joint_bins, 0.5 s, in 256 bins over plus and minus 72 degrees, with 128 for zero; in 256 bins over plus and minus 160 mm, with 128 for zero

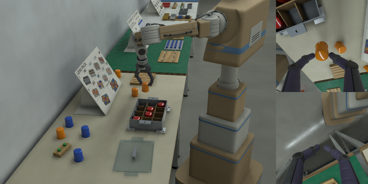R joints 90 54 -122 130 -64 -20 83, 250 -321 96, 0 1 -100, 21 98 1, 8, tips 0 -13 146, 0 12 146. L joints 89 54 -109 99 -60 3 -36, 389 325 123, 6 -21 -98, 99 17 2, 38, tips 0 27 146, 0 -27 146. Torso joints 589. Base. Camera -597 1677 933, 54 -70 -46, -80 -59 -4

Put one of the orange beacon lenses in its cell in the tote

128 128 128 128 128 128 128 17 128 128 128 128 128 128 134 160 124 144 121 134 77 46 128 128 128 128 128 128 128 128 128 128
